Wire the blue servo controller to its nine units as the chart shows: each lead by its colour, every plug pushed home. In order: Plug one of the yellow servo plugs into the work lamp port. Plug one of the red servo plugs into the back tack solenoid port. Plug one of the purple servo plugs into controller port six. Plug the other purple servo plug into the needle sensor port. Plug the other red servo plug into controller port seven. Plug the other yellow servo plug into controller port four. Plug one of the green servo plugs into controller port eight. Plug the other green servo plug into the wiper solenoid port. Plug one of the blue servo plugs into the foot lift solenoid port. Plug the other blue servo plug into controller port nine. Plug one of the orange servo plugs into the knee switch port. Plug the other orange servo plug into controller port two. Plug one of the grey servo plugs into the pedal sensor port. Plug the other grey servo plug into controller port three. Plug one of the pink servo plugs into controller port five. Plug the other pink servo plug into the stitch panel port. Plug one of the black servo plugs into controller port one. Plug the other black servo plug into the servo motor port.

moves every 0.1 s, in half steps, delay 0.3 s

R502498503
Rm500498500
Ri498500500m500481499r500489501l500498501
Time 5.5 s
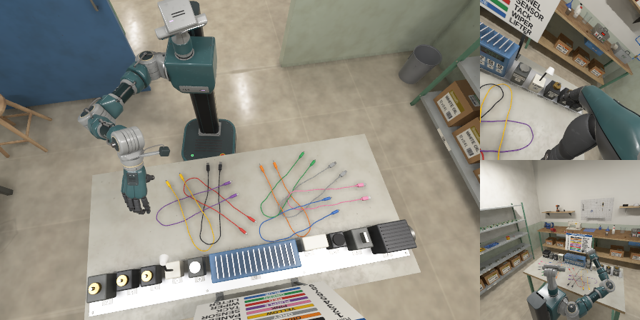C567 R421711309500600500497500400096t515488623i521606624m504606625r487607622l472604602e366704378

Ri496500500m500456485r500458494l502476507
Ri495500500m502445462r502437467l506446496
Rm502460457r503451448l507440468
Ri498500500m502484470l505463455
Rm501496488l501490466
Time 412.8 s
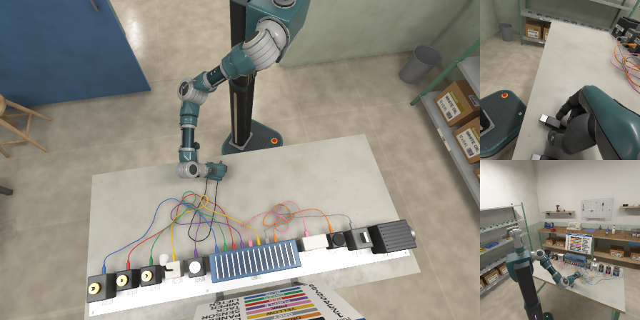C567 R475781361505591541599500488011t516527625i515563626m507544574r490540566l478539560e451712417

Rt499509499i501494500
Rt499508498i500496498
Rt500515495i502489495m500500498r500500498l501500498
Rt501522492i503482492m500500497r500500497
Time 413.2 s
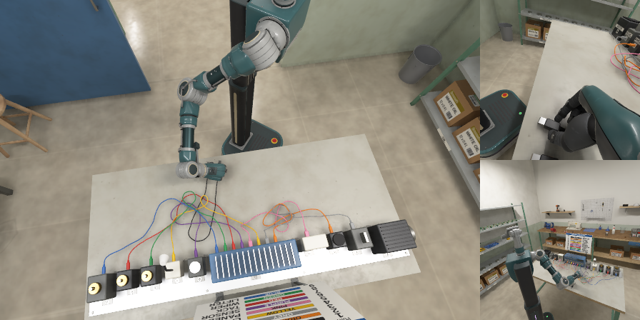C567 R475781361505591541599500488007t516529625i516558626m507544574r490540566l478539560e451712417

Rt501524492i504481492m500500497r500500497l501500497
Ri503481492m500500497r500500497
Ri499480491m500500497r500500497l501500498
Rm500500497r500500497l500500498
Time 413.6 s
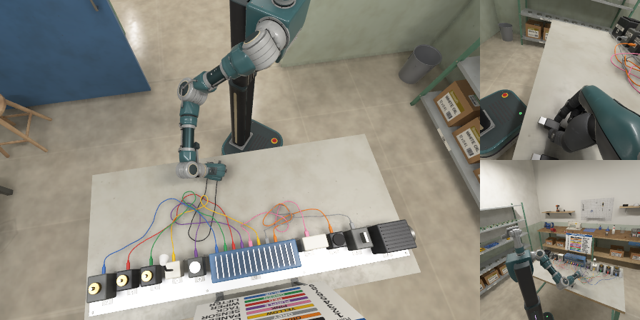C567 R475781361505591541599500488005t517531625i516556625m507544572r490540564l479539558e451712417

Rt502522493m500500497r500500497l500500498
hold
Rt503522492m500500497r500501497l500501498
R504502502t504522492i495480490m500500497l500501498
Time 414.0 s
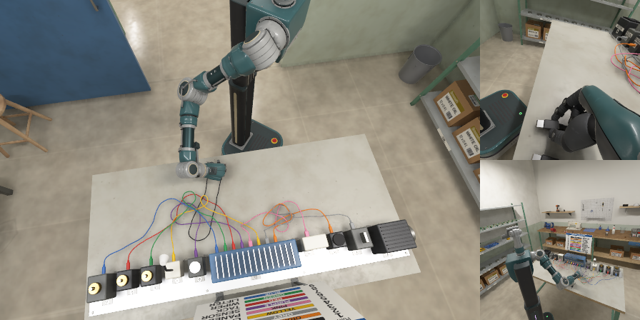C567 R475781361505591541599500488003t516531625i524555626m507544568r490540561l479539555e451712417

R504496502
R504488502t505522492m500501498r500501499l500501499
R503478500t506520493i500482492r500501499l500501499
R501472502t505514496i499488495l500501499
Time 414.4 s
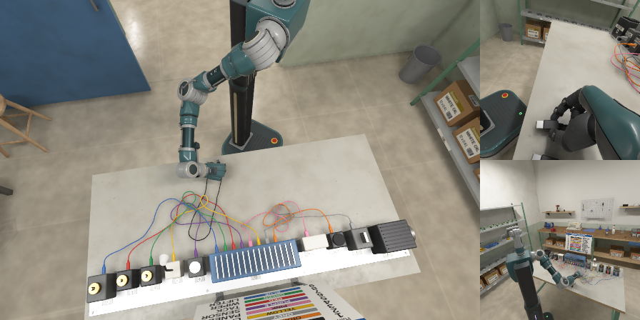C567 R475781361505591541599500488003t516532625i523556626m507544565r490541558l478540553e451712417

R501470502t502510497i498491496r500501499
R504472502i497490496
R503478500t499510497i500490497r499501499
R503486500
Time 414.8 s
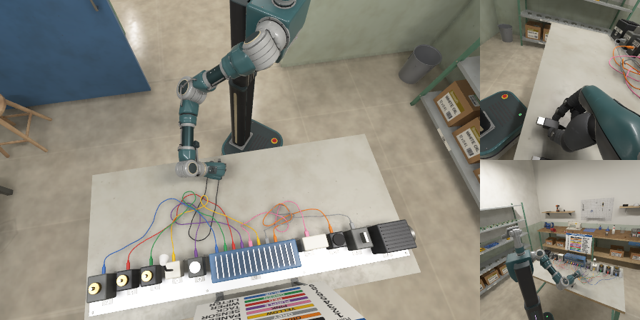C567 R475777361505591540599500488004t519531625i521557626m507545563r490542557l478541551e450711418

R503492500
hold
hold
hold
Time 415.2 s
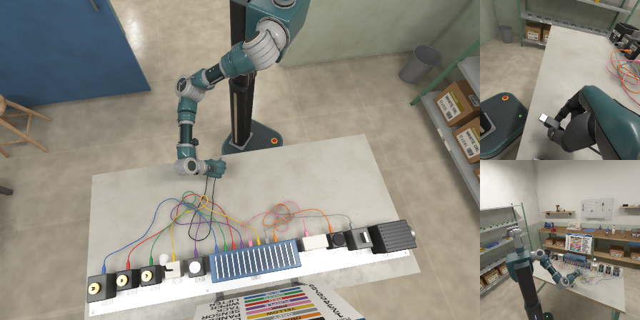C567 R475773361505591540599500488005t519532624i516558626m507545563r490543556l478542551e449710419

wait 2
R504500499t499509498i502489496
R506502501
hold
R503500500
hold
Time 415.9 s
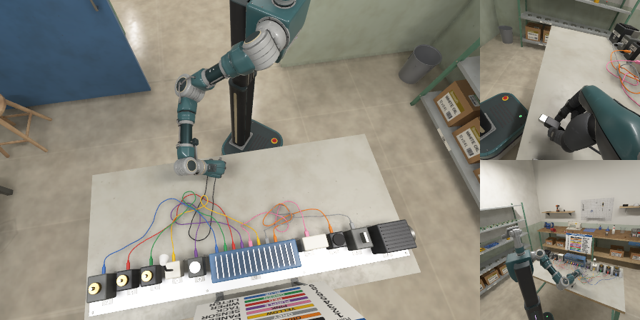C567 R475772361505591541599500488005t518532625i516558626m507545563r489543556l478542551e449710419

R504498499t499511497
R520498500501508502500
R542500496501518502500
R565500494500528500500
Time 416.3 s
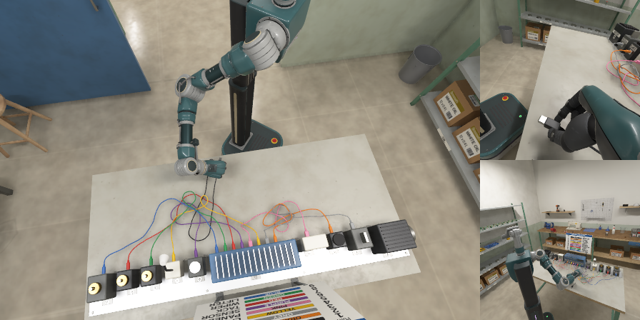C567 R476773361505591541599500488005t518531625i516557625m507545563r489543556l478542551e449710419

R582500489498534501500
R592500489498538501500
R596500488500540500500
R597498490500540500500t501512497i502489496
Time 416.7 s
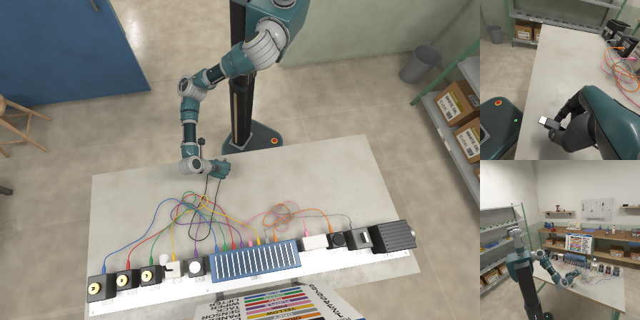C567 R483773360509591540597500477005t516531625i516557625m507545563r489543556l478542551e451712422

R599498489500538500500t501511497i502490497
R599496489499534498500t501513497i502488496
R599496486499530498500t501511497i501490496e513512500
R599494486498526501500e485490479
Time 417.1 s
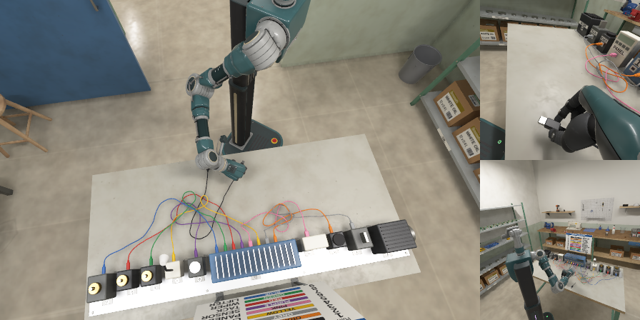C567 R503773357519591536587501451005t516531625i516557625m507545563r489543556l478542551e459719429

R596494486498522501500t501512497i502488496e474484462
R598492487499520498500t501514496i502486495e492498459
R599492489500518500500t501516495i503484494e519520466
R599492486500520500500t501518494i503482493e548540477
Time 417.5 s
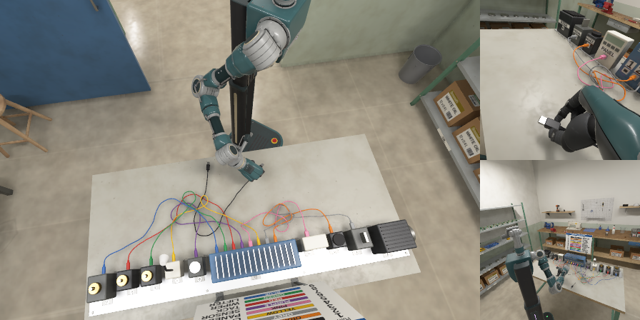C567 R523772354527591531574501433005t516531625i516557625m507545563r489543556l478542551e462722430

R598492482500524500500t501516495i503484494e550540473
R588490477500530500500t501514496i502486495e551538475
R573488471500534500500t501516495i502484493e548532477
R549488469500538500500t501514496i501485494e537524483
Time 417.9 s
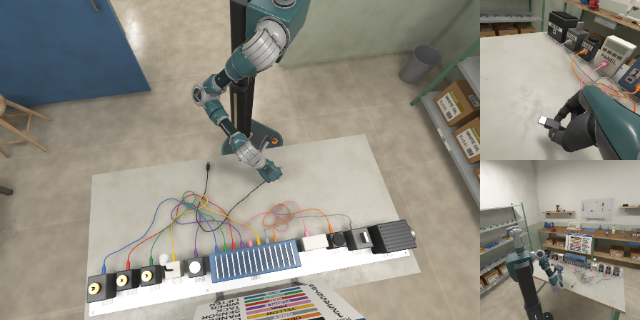C567 R544770351531591527564501423004t516532625i517557626m507545563r489543556l478542551e465725423

R527488465500540500500t501510497i501489496e524514485
R508488464497540500500i502490497e518510491
R498488464498540501500e520510497
R492490466500540500500e517508492
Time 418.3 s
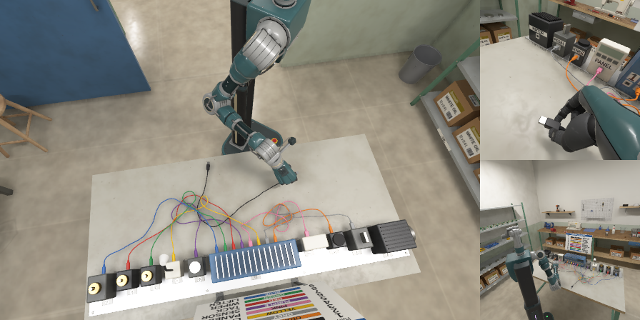C567 R559768345536591519544501410004t516532625i516557625m507545563r489543556l478542551e475732418

R489490466500540500500i502488496e510506487
R487490465500540500500i501489496e516508488
R485490464500540500500e518508487
R485492466500540500500i502488496e522510486
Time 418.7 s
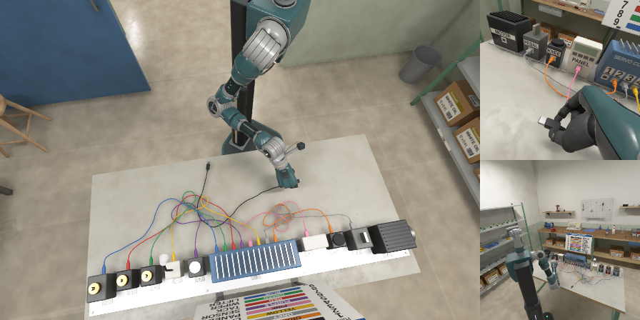C567 R560766337540591508517501401005t516531625i516558626m507545563r489543556l478542551e479734417

R485490466500540500500i502490496e519508478
R485492466500540500500e528512481
R485492466498540501500e532510479
R486494468500540503500e528508474
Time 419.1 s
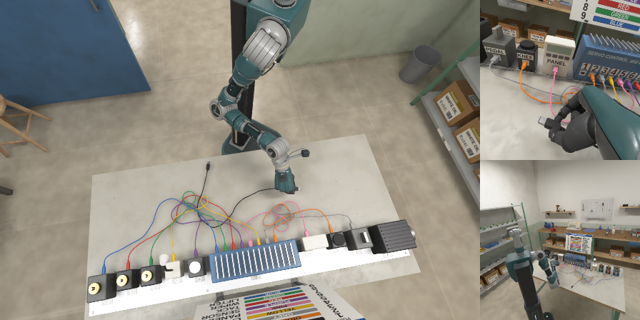C567 R557764328541591496488501401005t516531625i516557626m507545563r489543556l478542551e482736414

R483494468501538502500e534508475
R483494468500538500500e547514483
R485496469500540500500e552514486
R486496471500540500500e544508475
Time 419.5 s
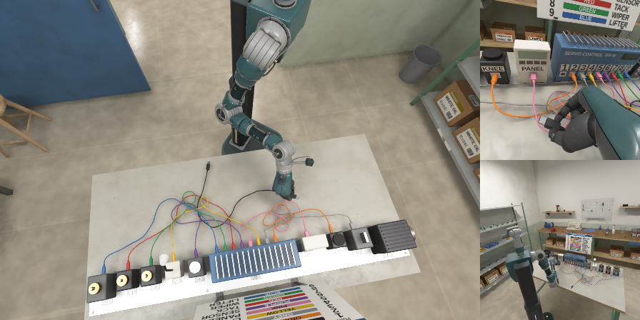C567 R553763321538591484460501408005t516531625i516557625m507545563r489543556l478542551e488737410

R485498469500540500500e533502463
R483498468498540501500e534502462
R483500470500540503500e543502468
R484500472501540502500
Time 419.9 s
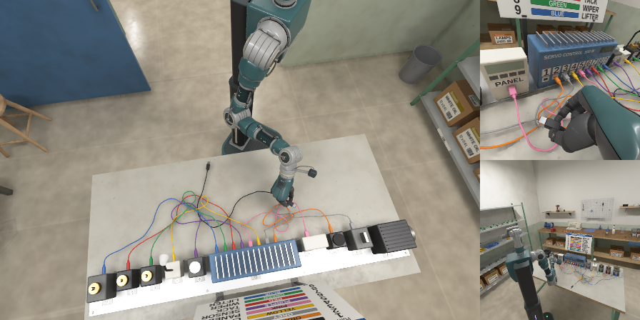C567 R550762313532591475436501423005t516531625i516557625m507545563r489543556l478542551e497740406

R486500471500540500500
R485502469500538500500
R485504469500538500500
R486508468500534500500
